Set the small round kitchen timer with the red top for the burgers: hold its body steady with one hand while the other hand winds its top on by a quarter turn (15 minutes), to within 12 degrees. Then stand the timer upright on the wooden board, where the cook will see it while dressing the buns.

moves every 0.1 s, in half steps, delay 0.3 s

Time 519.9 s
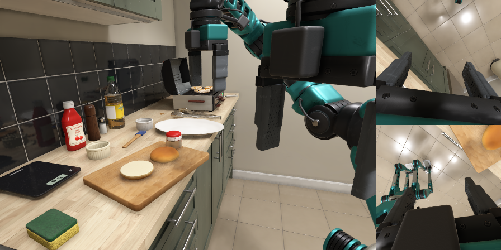C518 R513517380500600500455500589094e559490431 L531525297500600500545500411094e593483259

hold
R498500507500502500500 L497502505504496499500
R493502519500506500500 L492504515510492499500
R485506540500512500500 L481510533519482497500
R474510565500518500500 L465518552532470494500
R467516587500524500500e512524526 L455528566543458494500
R462520600500528500500e524514524 L448536575550452493500
R463522607500530500500e521512521 L448540577554448492500
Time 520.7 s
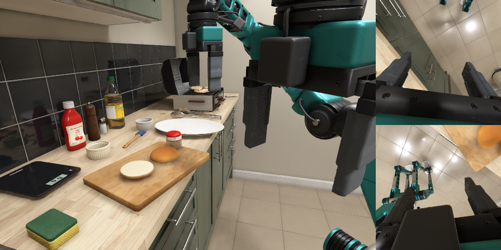C518 R511518387500600500461500592094e559492433 L528526302501599511554509416094e591485259

R462528608500530500500e515512517 L447544576557448492500
R460538607503530500500e511512512 L447550573556448494500
R461542604503530500500e501520513 L449552569554448492500
R462548602501530502500e492528515 L449552563556446491500
R462558600501532502500 L449556560557446492500
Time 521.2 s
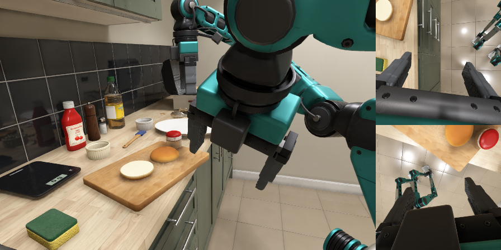C518 R501524415500600499487501599094e564497439 L514537323492583556585535461094e582496255

R466570591503532500500 L449558558556446494500
R469578583503530500500 L450560552556448494500
R474584571501528502500 L453562549554448492500
R479586555501528502500 L456562544553448494500
R485578540500524500500 L462558536549454495500
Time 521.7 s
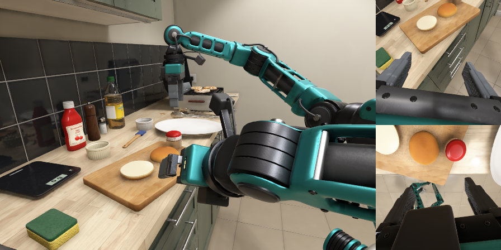C518 R491540441500600500516500599094e562505443 L500552340462548579592531525094e577511249

R488566526500518500500 L468550528540462494500
R493548514501512502500e500514506 L477536520529472496500e489582521
R498530507501508502500e501510504 L488522513517482498500e498560515
R500514503 L494510505508490501500e498534510
R500506500500502500500
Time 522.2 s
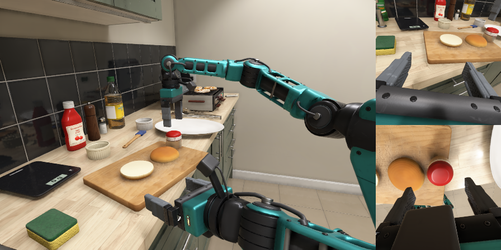C518 R486561453500600499537501593094e559516447 L489567349432518571573504568094e569536252

R500500500
hold
R500500500500500500488
R498510501
R496524501
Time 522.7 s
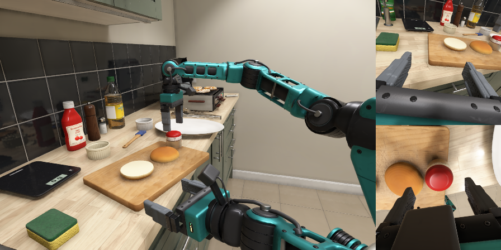C518 R486564453500600500540500592094e559517447 L488569351428514568569500573094e569545254

R494536502
R496546501
R500540500
R500526500
R500512500
